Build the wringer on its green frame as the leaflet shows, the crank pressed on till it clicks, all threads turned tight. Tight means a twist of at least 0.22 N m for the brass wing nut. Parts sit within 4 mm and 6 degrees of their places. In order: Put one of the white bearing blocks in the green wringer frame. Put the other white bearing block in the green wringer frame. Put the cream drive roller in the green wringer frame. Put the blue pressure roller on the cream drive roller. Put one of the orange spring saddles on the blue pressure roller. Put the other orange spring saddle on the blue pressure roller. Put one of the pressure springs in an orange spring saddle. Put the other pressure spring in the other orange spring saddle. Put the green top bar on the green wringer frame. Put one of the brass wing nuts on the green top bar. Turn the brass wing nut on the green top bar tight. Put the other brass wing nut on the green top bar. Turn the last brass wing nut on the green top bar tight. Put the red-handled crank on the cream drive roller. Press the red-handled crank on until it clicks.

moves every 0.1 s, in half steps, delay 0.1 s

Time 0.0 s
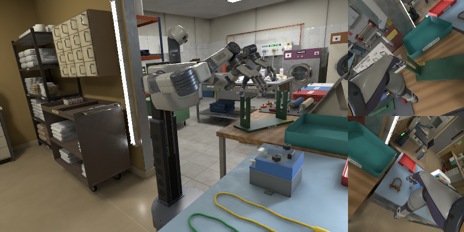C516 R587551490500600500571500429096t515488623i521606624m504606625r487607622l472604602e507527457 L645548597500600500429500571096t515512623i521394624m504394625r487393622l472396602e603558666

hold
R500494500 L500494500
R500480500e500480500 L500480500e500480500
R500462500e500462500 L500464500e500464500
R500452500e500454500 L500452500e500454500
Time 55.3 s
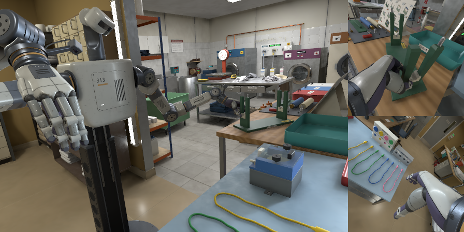C516 R443537344500600500573500432096t515488623i521606624m504606625r487607622l472604602e349521362 L598596559524570433406500466011t516473624i517438625m506455562r490457556l478458551e485586573

hold
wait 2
Lt502484496i501515495
Lt501494499i500505499
Lt500501500i500499500
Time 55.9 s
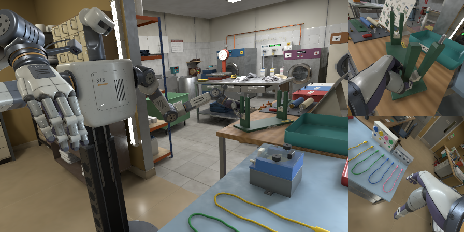C516 R443537344500600500573500432096t515488623i521606624m504606625r487607622l472604602e349521362 L598596559524570433406500466011t516473624i516438625m506455562r490457556l478458551e485587573

Lt500503500i501497500
Lt500505500i501496500
Lt499508500i499490500m500501505r500501502l500502504
Lt499504500i499492500m500502507r500502506l500501503
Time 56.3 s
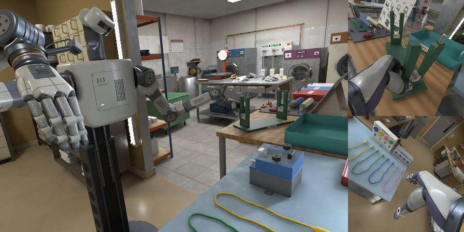C516 R443537344500600500573500432096t515488623i521606624m504606625r487607622l472604602e349521362 L598596559524571433406500466016t516476624i517435626m506455562r490457556l478458551e485587573

Lt499501500m500501509r500501504l501502506
L501498502m500500506l501501504
L497490510i499500500m500500504r500500502l500500503
L495478519m500500502l500500502
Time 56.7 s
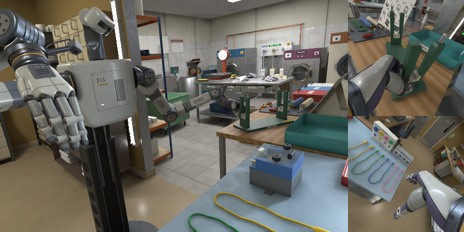C516 R443537344500600500573500432096t515488623i521606624m504606625r487607622l472604602e349521362 L598596559524571433406500466023t515480624i516427626m506457572r490459561l479461556e485587573

L489464534m500500502r500500502
L486456544r500500502l501500502
L488468530r500500502
L495486511r500500502
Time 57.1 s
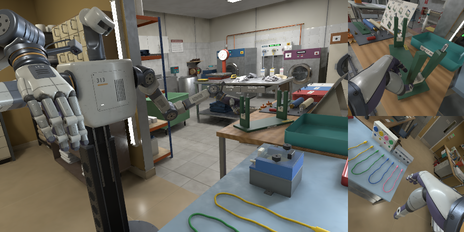C516 R443537344500600500573500432096t515488623i521606624m504606625r487607622l472604602e349521362 L596590565524571433406500466023t515479624i515426626m506457574r490459563l478461559e484584576

hold
Lr500501501
Lr500501501
Lt500501500i500499500m500500501
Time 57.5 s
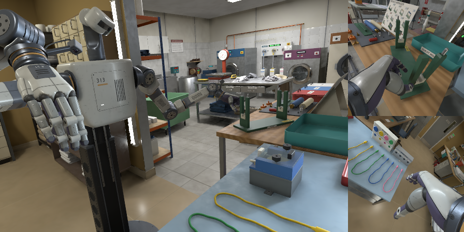C516 R443537344500600500573500432096t515488623i521606624m504606625r487607622l472604602e349521362 L595588567524571433406500466023t515479624i515426626m506457574r490459565l479460560e484583577

Lt500508501i501491501m500499509r500501505l500501501
Lt500519501i502480501m498486534r499499525l501503513
Lt500527500i503477500m497456548r497473550l499491538
Lt500525498i505478497m498442538r497440549l494459547
